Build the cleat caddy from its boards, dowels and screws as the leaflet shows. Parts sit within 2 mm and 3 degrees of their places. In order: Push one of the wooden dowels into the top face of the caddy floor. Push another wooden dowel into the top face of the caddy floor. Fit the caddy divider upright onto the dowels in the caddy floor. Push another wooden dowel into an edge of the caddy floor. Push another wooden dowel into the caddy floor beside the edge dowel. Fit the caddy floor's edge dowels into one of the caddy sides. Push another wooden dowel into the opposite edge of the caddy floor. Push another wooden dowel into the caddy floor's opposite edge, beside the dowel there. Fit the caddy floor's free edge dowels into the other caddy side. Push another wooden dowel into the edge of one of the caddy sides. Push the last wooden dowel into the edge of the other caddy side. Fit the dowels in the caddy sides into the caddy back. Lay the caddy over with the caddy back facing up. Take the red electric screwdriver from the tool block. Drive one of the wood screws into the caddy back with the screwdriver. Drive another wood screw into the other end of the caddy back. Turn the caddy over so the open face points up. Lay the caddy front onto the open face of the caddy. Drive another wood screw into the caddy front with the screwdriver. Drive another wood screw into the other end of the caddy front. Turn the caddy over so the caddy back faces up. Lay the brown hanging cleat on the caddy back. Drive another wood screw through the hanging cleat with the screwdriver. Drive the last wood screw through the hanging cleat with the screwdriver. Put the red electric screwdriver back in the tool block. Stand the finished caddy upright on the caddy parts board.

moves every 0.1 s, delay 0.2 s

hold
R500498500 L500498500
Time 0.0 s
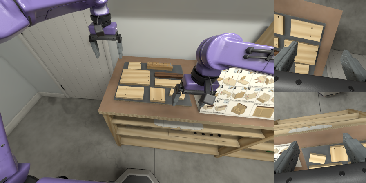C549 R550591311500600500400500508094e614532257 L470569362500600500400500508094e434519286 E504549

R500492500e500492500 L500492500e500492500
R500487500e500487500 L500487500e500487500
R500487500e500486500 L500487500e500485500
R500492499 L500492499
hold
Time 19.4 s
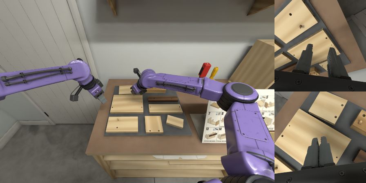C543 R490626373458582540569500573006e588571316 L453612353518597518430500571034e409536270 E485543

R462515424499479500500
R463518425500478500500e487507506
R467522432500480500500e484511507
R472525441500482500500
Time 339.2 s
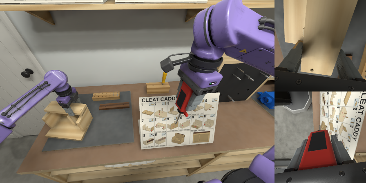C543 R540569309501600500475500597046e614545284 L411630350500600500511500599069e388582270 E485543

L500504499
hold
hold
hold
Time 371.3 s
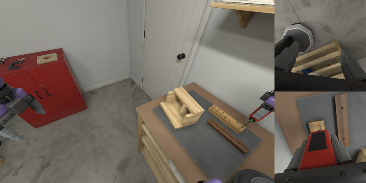C543 R657620331500600500413501451046e631573252 L408588301500600500511500599088e370563233 E485543

hold
R500487500
R500470500
R500447500
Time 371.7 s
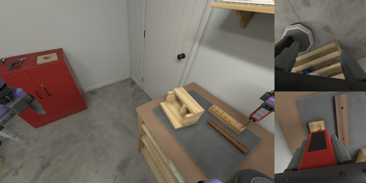C543 R657620331501600500413501451046e631573252 L408588301500600500511500599088e370563233 E485543

R496433501501499499500
R482438506504498497500
R465453514508494495500
R448476526513484492500
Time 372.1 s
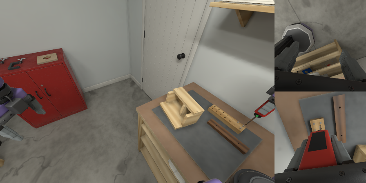C543 R656602332501600501413501450046e630571254 L408587301500600500511500599088e369563233 E485543

R437492535517473489500
R431502540518462487500
R429505542518454485500
R428504542516449482500
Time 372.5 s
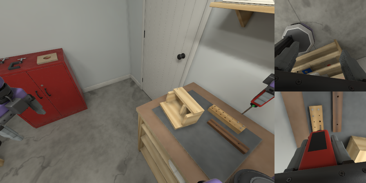C543 R641597340509599515424516437046e631572253 L408587301500600500511500599088e369563233 E485543

R427502540514448479500
R425498535512447476500
R423495531511448474500
R421490524509448471500
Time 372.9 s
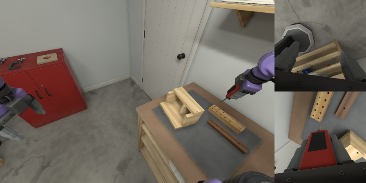C543 R619598353514592537472539412046e630575257 L408587301500600500511500599088e369562233 E485543

R419486518507450468500
R418482510504451465500
R419479501501453463500
R422476489497456462500
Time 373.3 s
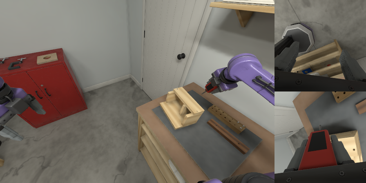C543 R594596361517583553535545418046e629575267 L408587301500600500511500599088e369563233 E485543

R428474478492460463500
R438473470487469470500e473490555
R450474467482479480500
R460476472480491493500
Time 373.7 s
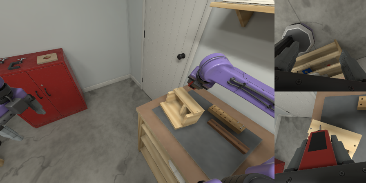C543 R570589358522578559582517446046e622573284 L408588301500600500511500599088e369562233 E485543

R468478479480501502500
R477478485484505506500e481468517
R484479488489506506500e487469507
R491483491494504504500
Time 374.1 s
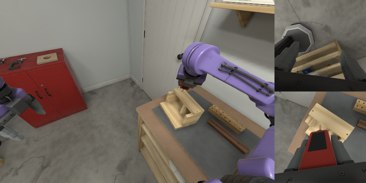C543 R557582349524586544589499454046e614566295 L408588301500600500511500599088e370563233 E485543

hold
hold
hold
hold
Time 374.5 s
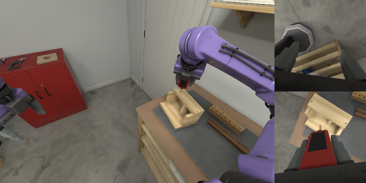C543 R554577347522590537587500450046e612560296 L408588301500600500511500599088e370563233 E485543

hold
R490489498500501500500e494487502
R480476497501502500500e486471503
R469459496503509501500e474449502
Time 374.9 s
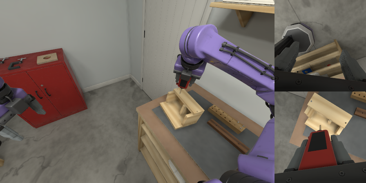C543 R553577347521591537587500450046e612560296 L408588301500600500511500599088e369563233 E485543

R465447495504517503500e466434494
R477445494503530509500e470433483
R497451493501540515500
R527471494496543520500
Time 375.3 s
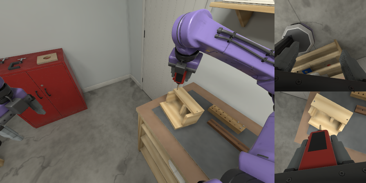C543 R544565346524590536581502441046e603542295 L408588301500600500511500599088e369563232 E485543

R552494496491539522500
R567517498487531521500
R571532500485523519500e542543483
R568542500485516515500e540552486
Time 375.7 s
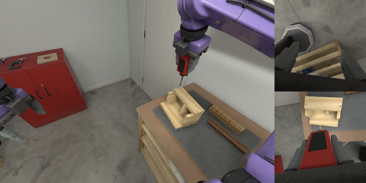C543 R553557345517596522546512412046e608538287 L408588301500600500511500599088e370563233 E485543

R564547500487511512500
R558547500490507507500
R552544501493504504500
R540539501
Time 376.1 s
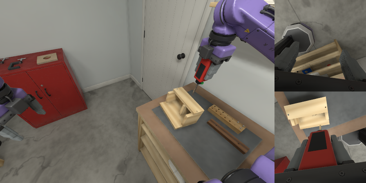C543 R574569344503600505527504404046e619554282 L408588301500600500511500599088e369563232 E485543

R528532501
R515521500
hold
R501503499500499500500
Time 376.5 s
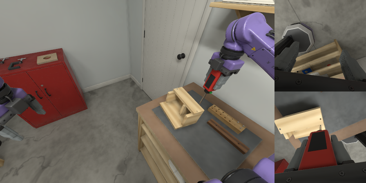C543 R586582345500600500524501403046e623565279 L408587301500600500511500599088e369563233 E485543

hold
R500499500
hold
hold
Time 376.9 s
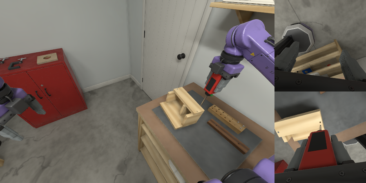C543 R587583345500600500525500403046e624566279 L408588301500600500511500599088e370563233 E485543

B500500496
B500500482
R500499499 L500500500 B500500463
R502499499 B500500447
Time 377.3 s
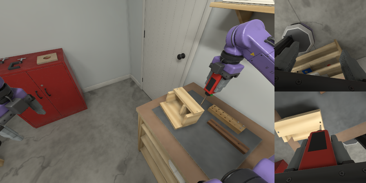C543 R587583345500600500525500403046e625565277 L408588301500600500511500599088e370563234 E485543

R504500499 L503499501 B500500437
B500500434
B500500439
B500500451
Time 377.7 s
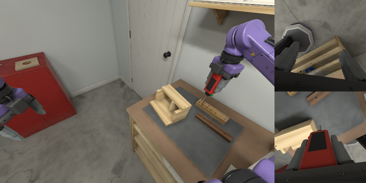C543 R588584345500600500525500403046e625566275 L408588301500600500511500599088e370563236 E485543

B500500468
hold
R497498500 L498500498
hold
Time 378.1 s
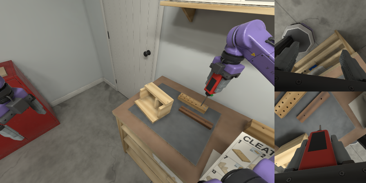C543 R588584345500600501525501403046e624566278 L408587301500600500511500599088e369562233 E485543

hold
hold
hold
R500499500 L500500500
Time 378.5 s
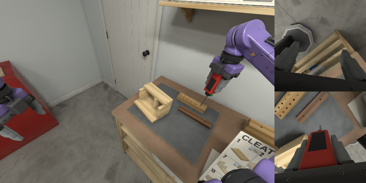C543 R587583345500600500525500403046e624566279 L408588301500600500511500599088e370563233 E485543

hold
hold
hold
hold
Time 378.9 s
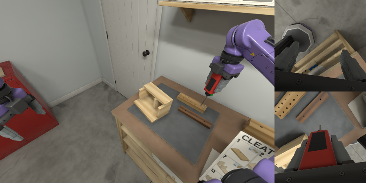C543 R587583345500600500525500403046e624566279 L408588301500600500511500599088e369563233 E485543

R507495505500506500500
R514493512500514500500
R527501523500527500500
R538514532500538500500
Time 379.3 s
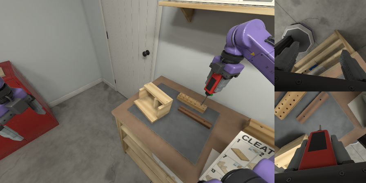C543 R589583346500600500520500402046e624565279 L408588301500600500511500599088e369563233 E485543

R546530537500544500500
R549540540500545500500
R548548539501544499500
R545551536501542499500
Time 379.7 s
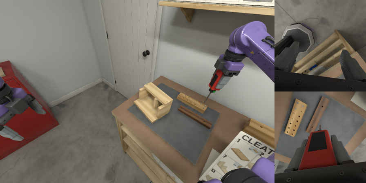C543 R602590357499600499477499403046e623564281 L408588301500600500511500599088e369563233 E485543

R538551530501537499500
R531547525501531499500
R522541517501522499500
R514533511501513499500
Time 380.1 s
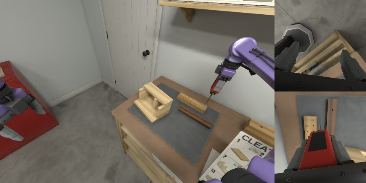C543 R614606367500600499439499421046e621565285 L408588301500600500511500599088e369563233 E485543

R507521505
hold
hold
hold
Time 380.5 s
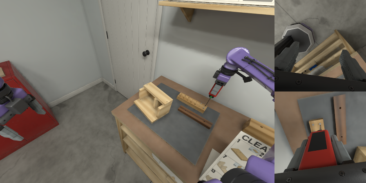C543 R618615370500600500431500428046e620566286 L408588301500600500511500599088e369563233 E485543

hold
R500499500
R500501500
R499505500
R499508500
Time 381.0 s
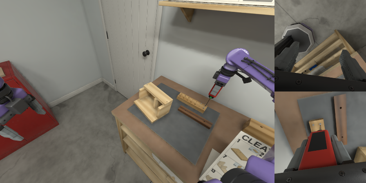C543 R618615370500600500431500428046e620566286 L408588301500600500511500599088e369563233 E485543

R499509500
R499508500
R500506500
R500506499
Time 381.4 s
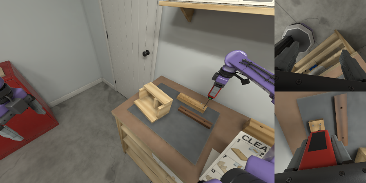C543 R618618370500600500431500428046e620566286 L408588301500600500511500599088e369563233 E485543

R500505499
R499504499
hold
hold
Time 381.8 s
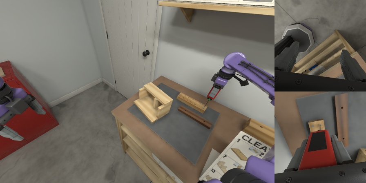C543 R618620370500600500431500428046e621567286 L408588301500600500511500599088e370563233 E485543

hold
hold
R501497500
R501491500
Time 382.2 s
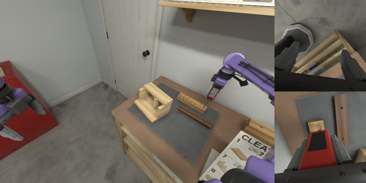C543 R618620370501600500431500428046e621567287 L408588301500600500511500599088e370563233 E485543

R501481500
R500473500
R499469500
R499472499
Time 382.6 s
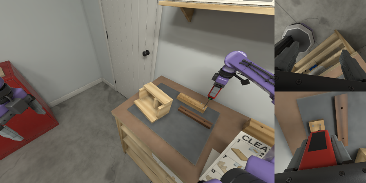C543 R618616370500600500431500428046e620566286 L408588301500600500511500599088e369563232 E485543

R499480500
R500489500
R500495500
hold
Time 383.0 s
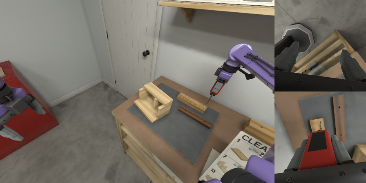C543 R618609370500600500431500428046e620564287 L408588301500600500511500599088e369563233 E485543

hold
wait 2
R492488495500499500500
R482476489500497500500e504503493
R465463481500490501500e505501491
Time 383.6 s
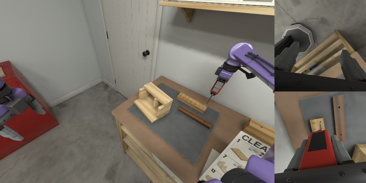C543 R618608370500600500431500428046e620563287 L408588301500600500511500599088e369563233 E485543

R451456474500482502500
R439452471499475503500
R431452470498470503500
R426454473496468503500
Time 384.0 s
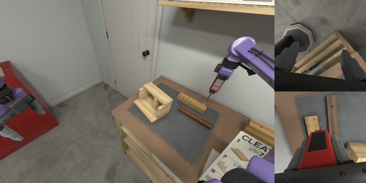C543 R605596363499600500443500418046e621563284 L408588301500600500511500599088e369563233 E485543

R423457476495468502500
R421461480495470502500
R419465483496473501500
R416471490497476500500e464464523
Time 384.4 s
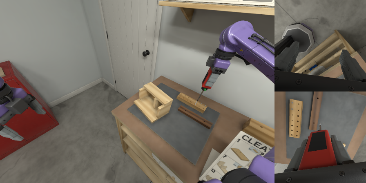C543 R584584357497600496470496405046e617554286 L408588301500600500511500599088e369562233 E485543

R417479498499479499500
R427495512503484499500
R443511524507490499500
R465523527507495500500
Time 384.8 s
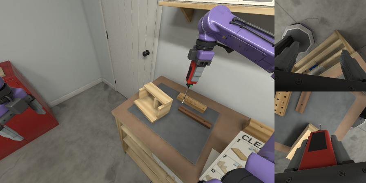C543 R559575354499600493495493400046e605543294 L408588301500600500511500599088e369562233 E485543

R485526523506498500500
R496519514
R500510506
R500503502
